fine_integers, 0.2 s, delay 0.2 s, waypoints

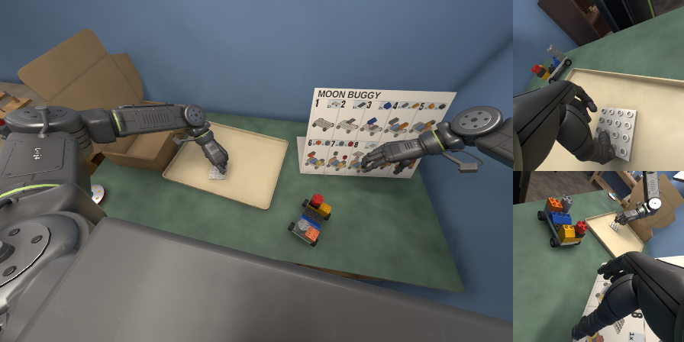R 469 -289 138, 0 0 -100, -11 99 0, 80, tips 13 -7 104, 18 85 106, 3 85 106, -11 86 102, -23 82 89. L 417 235 35, -1 0 -100, 55 83 -1, 20, tips 13 -17 91, 14 -62 91, 5 -37 63, -8 -34 55, -18 -33 50. Camera 120 15 581, 50 12 -86, 23 -97 0
46878,-28858,13838,-1801,31358,-33,7980,1307,-711,10429,1767,8525,10551,320,8532,10567,-1059,8581,10222,-2258,8238,8861,41733,23537,3544,-9079,-30035,74,2028,1333,-1675,9061,1367,-6232,9140,499,-3693,6276,-798,-3388,5499,-1791,-3282,5049

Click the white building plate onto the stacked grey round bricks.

46875,-28941,13817,-1688,31392,83,8060,1309,-732,10465,1772,8595,10546,324,8550,10566,-1066,8601,10219,-2332,8526,8675,41786,23786,3280,-9041,-30042,-39,2017,1347,-1603,9039,1303,-6213,9153,501,-3691,6262,-799,-3390,5500,-1767,-3356,5005
